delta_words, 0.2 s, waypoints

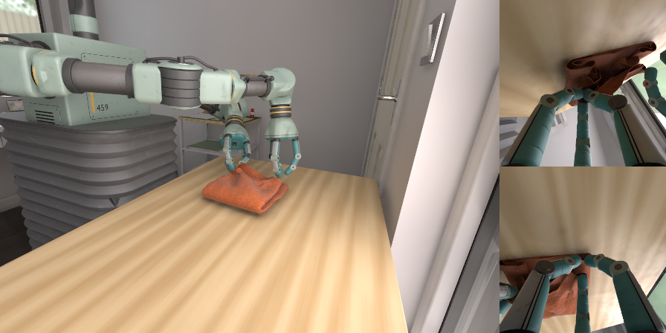R 107 238 687, 10 98 -18, 53 -21 -82, 21, tips 0 -11 147, 10 6 146, -27 16 147. L -34 242 704, 6 65 -76, 100 -2 6, 4, tips 0 9 147, 9 -3 147, -11 -6 147. Base. Camera 1050, 1 32 95, 100 -5 0

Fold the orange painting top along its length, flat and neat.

R away 1 tipaway 0 open 1i500500500m500500500 L near 1 tipaway 0 open 1t500503500i501497500m498498498 B500500500
